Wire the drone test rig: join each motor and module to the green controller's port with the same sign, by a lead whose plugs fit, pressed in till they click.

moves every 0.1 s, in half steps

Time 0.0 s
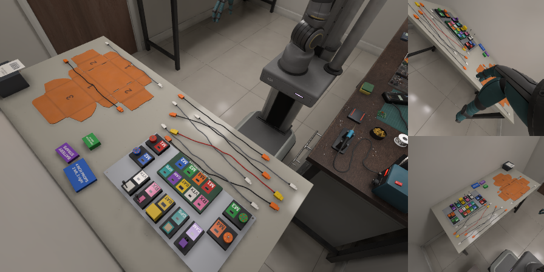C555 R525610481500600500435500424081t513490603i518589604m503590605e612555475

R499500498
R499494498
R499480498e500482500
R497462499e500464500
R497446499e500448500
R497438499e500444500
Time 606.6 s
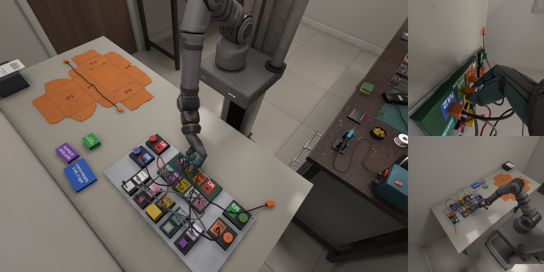C555 R496663329458569441579495439005t515526604i513550606m506537553e502562410

Rt502521492i503479491
hold
R496504502499500498500t503526489i505474488
R494510502498498494500t503527488i502472486
R492514506494498492500i502472485
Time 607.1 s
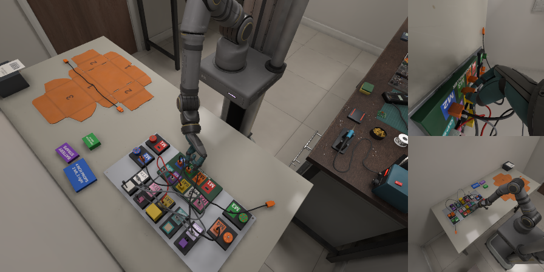C555 R496663329459569440579494439004t515527604i514550606m506537553e501562410

R491514504491500489500t504528487i505473486
R492514506491502489500
R493512503493502490500
hold
R497510499503500501500
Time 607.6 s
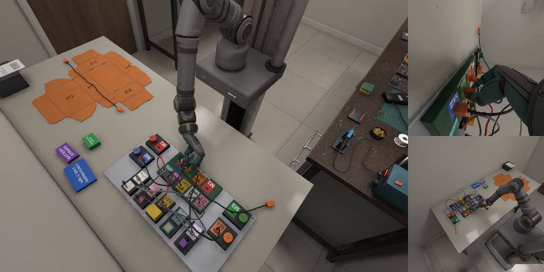C555 R495664330464568436578485439003t515528604i513551606m506537553e498565411

R499510498508500508500
R502510495514500513500
R502510495514500513500
R502510495
R499510498503500503500
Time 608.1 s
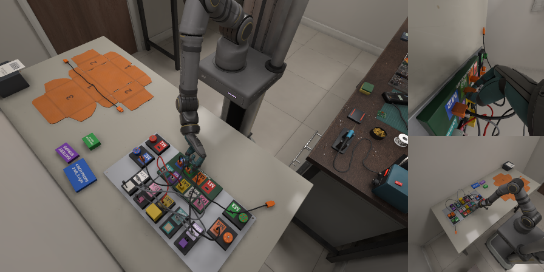C555 R495664329459569440579494439003t515528604i513551606m506537553e501563410

R496510502498500494500
R493510503493500488500
R491512504489500485500
R493510503491500489500t505526488
R496512502498500494500
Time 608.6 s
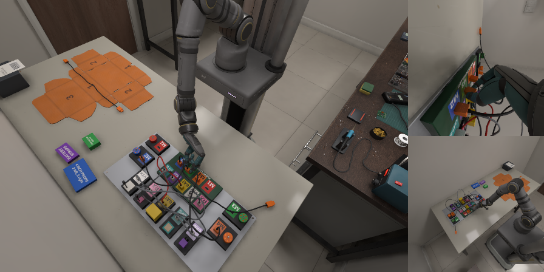C555 R495664330463568437578486439003t515528604i513551606m506537553e498565410

R499510498505500502500
R499510498509500507500
R500510496508500508500
hold
R499508498503500503500
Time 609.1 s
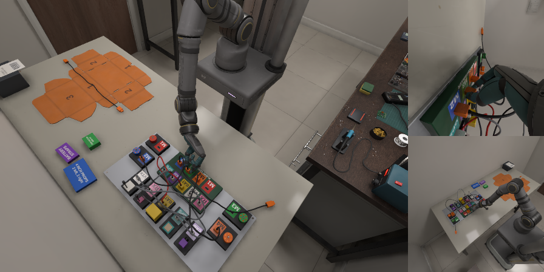C555 R495664329461569439579490439003t515528604i513551606m506537553e499565410

hold
hold
hold
R497510499503500503500t506528487i507470484
R499514498507500506500
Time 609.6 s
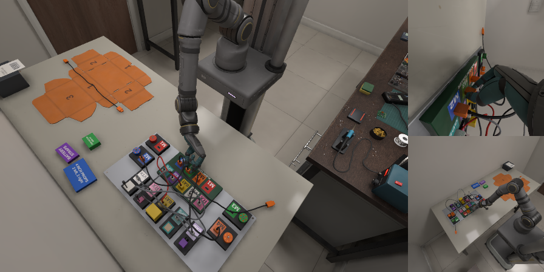C555 R495664329461569439579491439003t515528604i513551606m506537553e499564410

R500516496510500509500
R500516496510502509500
R498514496508502508500
R498514496
R497514497503500501500
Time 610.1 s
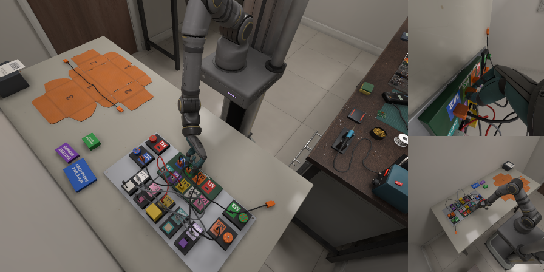C555 R496665329456569443579498438003t515528604i513551606m506537553e502563409

R496512500501500497500
R496512500500500496500
hold
hold
hold
R497506499
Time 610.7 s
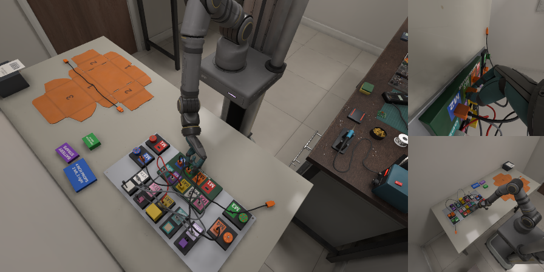C555 R496665329457569442579497439003t515528604i513551606m506537553e501564409

R498502501t505522491i505476489
R498500501t501508498i501492498
Rt500499500i500501500
R498502501500500500500t500499500i500501500
Rt500498500i500501500
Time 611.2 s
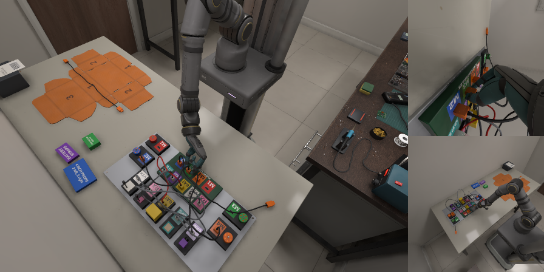C555 R496665329458570443579497438007t515526604i513553606m506537553e501563409

Rt500498500i500501500
Rt500495500i500505499m500500501
Rt499496500m500500502
Rt499498500i500503499m500499506
Rt498500500i500501500m499500505
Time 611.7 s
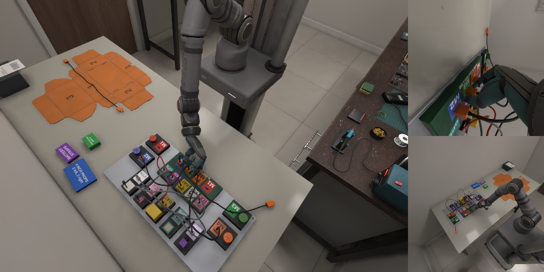C555 R495665329457570442579497438013t514522604i513558605m506537555e501563409

Ri500499500m499500505
R502494504m500500504
R505490507m500499503
R511482515m500500502
R517474525
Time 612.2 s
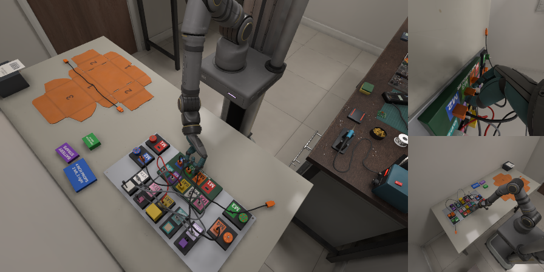C555 R496664330457570442579497438012t513522604i513557605m505536561e502562410

R534454544501498497500
R550436561502496495500m500500501
R563428560504494485500
R565432550505494476500
R558446529510494467500
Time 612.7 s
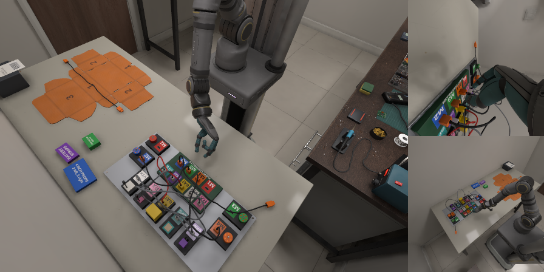C555 R507652340464573443580493440012t513522604i513557605m505536562e510550420

R550458515513496464500
R542470501516498461500
R538476492516500461500
R537480484518500462500
R536484478518502462500
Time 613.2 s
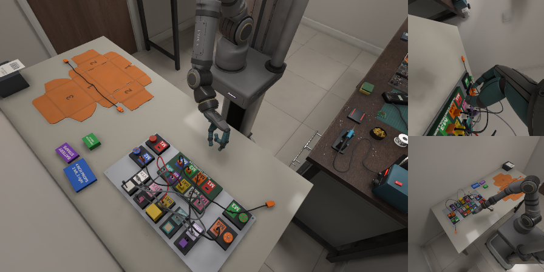C555 R517646341486586450577478440012t513522604i513557605m505536562e511548425

R536488473520502461500
R537492469522504460500
R538494466525506461500
R536498463527508462500
R536500458529508461500
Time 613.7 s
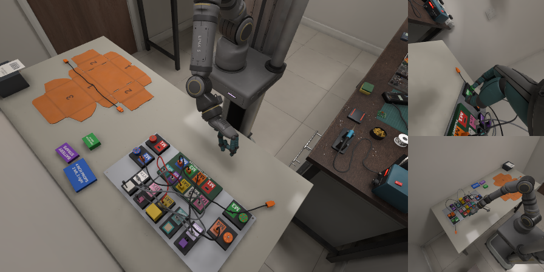C555 R526644335510593465567468433012t513522604i513557605m505536562e509551420

R537502454529508461500
R539504448532510462500
R540508446532512462500
R540512441534512463500
R539516439534512463500
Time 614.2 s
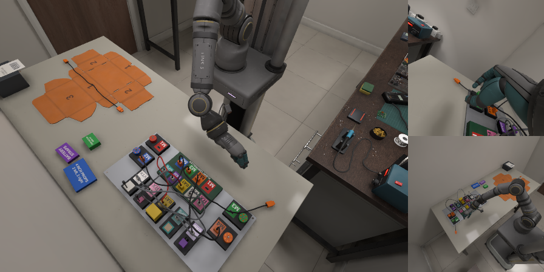C555 R535646325534593485553468421012t513522604i513557605m505536562e508559409

R540520437537514464500
R543526433537514464500
R542532430538516466500
R541538428538516466500
R540546431537516469500
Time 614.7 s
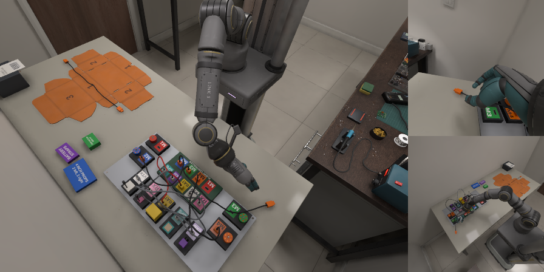C555 R545651311556583505538480410012t513522604i513557605m505536562e512574395

R537552434534516472500
R531556445528514479500
R524556459521510484500
R513550475514506492500
R507540486
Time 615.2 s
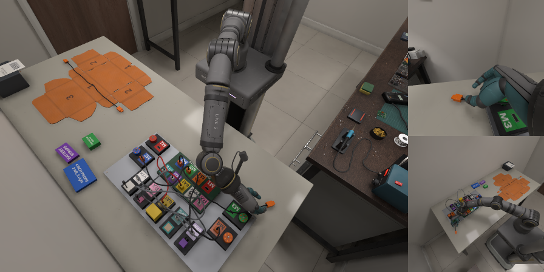C555 R552662300569571516528494404012t513522604i513557605m505536562e518595386

R502524495
R499512498
R498504501
hold
hold
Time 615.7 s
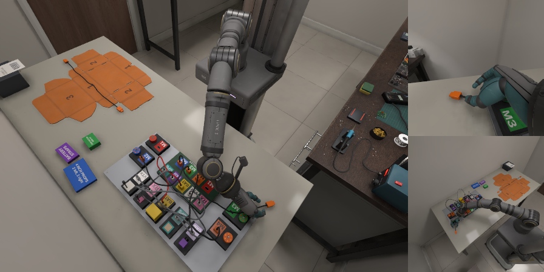C555 R552666300569571516528495404012t513522604i513557605m505536562e519599385

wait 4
R499496503
hold
hold
hold
R501498502498504505500
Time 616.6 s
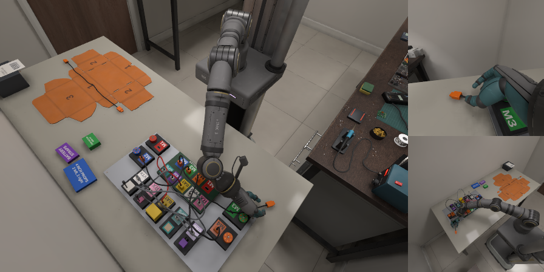C555 R552666300569571516528495404012t513522604i513557605m505536562e519599385

R503500507498508510500
R514502512496512515500
R523508514495514518500e502444510
R532514514e503464507
R536520513e503488503
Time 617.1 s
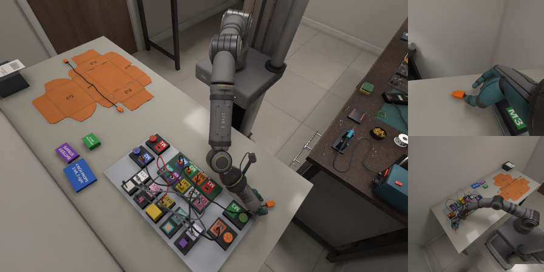C555 R556667301563577509521494402012t513522604i513557605m505536562e519590387

R533524512
R528526510501500502500
R518522507
R509516505
R501510502
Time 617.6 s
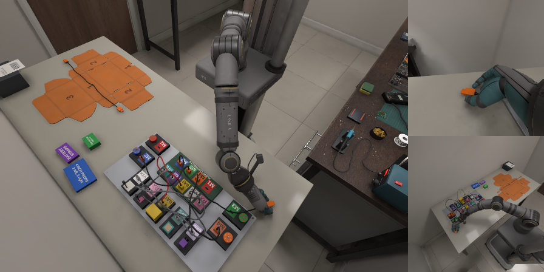C555 R561672303562578508520494402011t514523604i513557605m505536562e521591386

hold
hold
R501506502t496498500
Rt496500500i500498500
Rt497502500i500496500
Ri500496500
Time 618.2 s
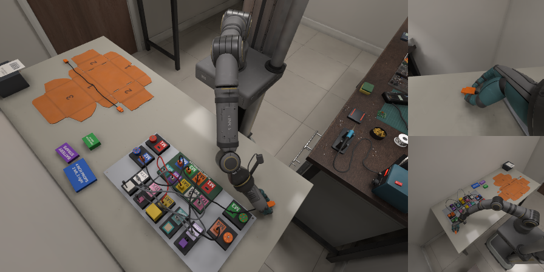C555 R561672303562578509520495402009t515524604i513555605m505536562e521591386

Rt497502501i500495500
Rt497503500i500495500
Rt497503500i500495500
Rt498503499i501495499
Rt498511496i502488495m500500498
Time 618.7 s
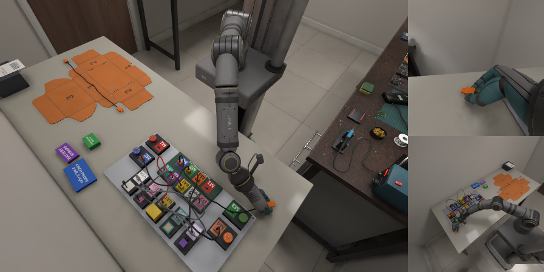C555 R561672303562578508520494402006t516525605i513551606m505536562e521591386

Rt499519493i503482492m500500497
Rt499520493
Ri503483493m500500497
hold
Rm500500497
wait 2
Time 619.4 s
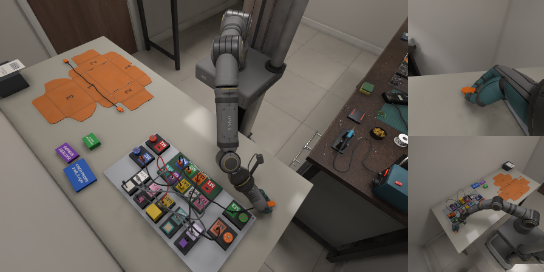C555 R561672303562578509520495402004t516526604i513550605m505537557e521591386

R499494503496500500500m500500497
R499482503491500500500
R495462504482500499500
R491446504475498498500t499513496i502488496m500501498
R486440504468498501500t499508498i501493498
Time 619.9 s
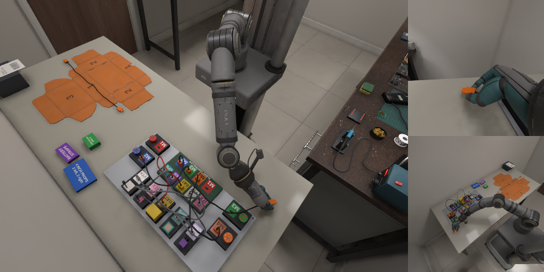C555 R561666303562578501521484403005t515526604i513551605m506537553e517587388

R485444505465498504500
R482450503464498507500e446480526
R482456503465498511500e448484527
R479460502465498515500
R481466502467498519500
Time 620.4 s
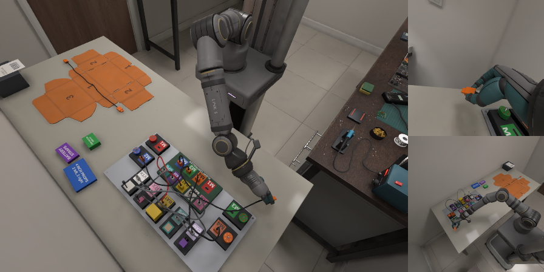C555 R557657303556581481524462411006t514526604i513551605m506538553e507582393

R479470502468498522500
R480472500469496524500t501509498
R478474501469496529500
R478474501470496532500
R476476500471498539500
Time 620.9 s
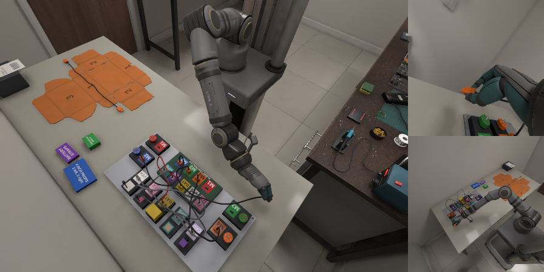C555 R552651302540584464535449421006t515526605i513551605m506538553e502579397

R476478500473498544500
R475482498474498551500
R472484497476496556500
R472488495478496560500
R469490494480496565500
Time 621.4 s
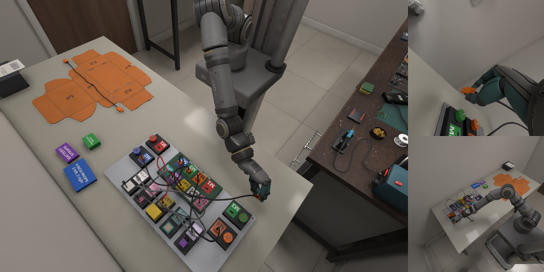C555 R546648301509586449556454431006t515526605i513551605m506538553e508570399

R466496493484494568500
R464500492489494570500t501511496i501491497
R460508489493494570500t501509497i501493498
R458518488497494569500t501511496i501491497
R454538485500496556500t501512496i502488496
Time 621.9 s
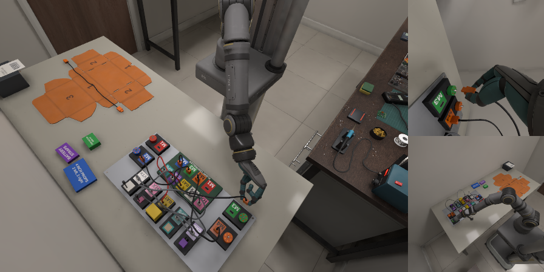C555 R537650299470577443575483437005t516527604i513551605m506538553e523564398

R454554485503498542500t501514495i502486495
R461558486502500525500t501516495i503484494
R474552491t501517494i503482493
R487536495t500511497i502488496
R493520499t499507498i501492497
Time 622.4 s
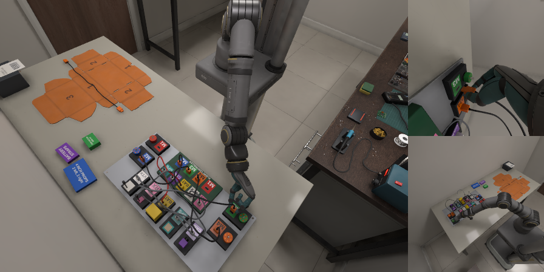C555 R530660296459572444577495437005t516527604i513551605m506538553e528570393

R498508501
hold
Ri501492498
hold
hold
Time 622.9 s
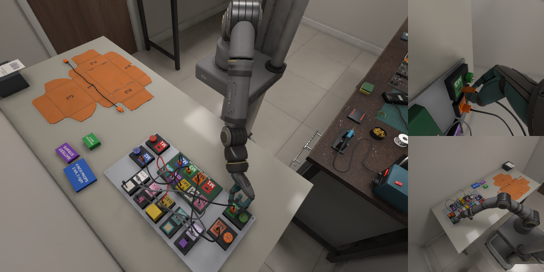C555 R530661296459572444577495437005t516527604i513552605m506538553e528571393

R498504501
R498508501
R498506501503494503500
R498498501506490504500
R496494502506492504500
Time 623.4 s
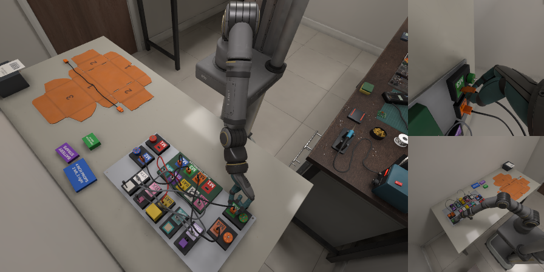C555 R530662296460572444580497439005t516527604i513552605m506538553e527572392

hold
R498500501
R499502503
R499506503
R498506501
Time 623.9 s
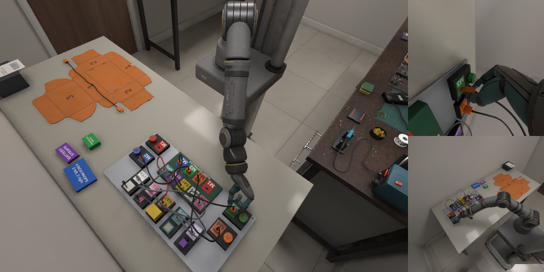C555 R530662296460573444580498440005t516527604i513552605m506538553e526572392

R498508501499502498500
R496508502497504497500
R496506502
Rt501508498i502490497
R498502501499500498500t501510497i502488496
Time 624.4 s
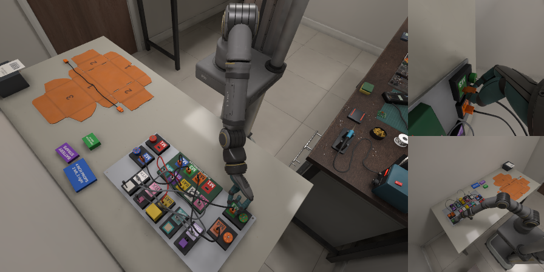C555 R530663296460572444579497439005t515527604i513552605m506538553e527572392

Rt501512496i502486495
Rt502514495i503484494
Rt502516494i503483493
Rt502518493i503481492
hold
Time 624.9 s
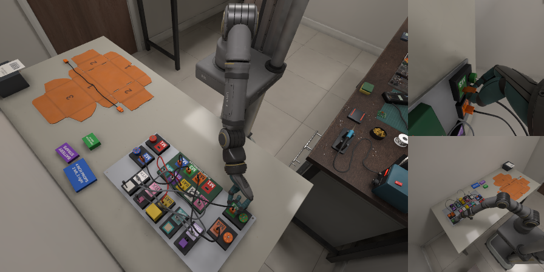C555 R530663296460572444579496439004t515527604i513551605m506538553e526572392

hold
R499508503492504497500t503523490i505476489
R498514505484508494500t502524489i505475488
R495516509483508492500
R492516508484508489500t503524489
